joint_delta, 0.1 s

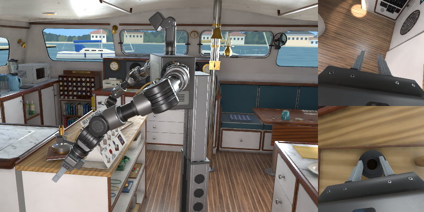R joints 40 74 -82 63 -19 1 -79, 455 -740 38, 47 -16 -87, -33 -94 0, 48. L joints 86 71 -113 96 -24 -12 -81, 592 498 191, 63 -11 -77, -17 -99 0, 37. Torso joints 931. Camera 404 1560 707, -18 -96 -23, -98 18 1

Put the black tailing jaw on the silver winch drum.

R516525508537476488502490
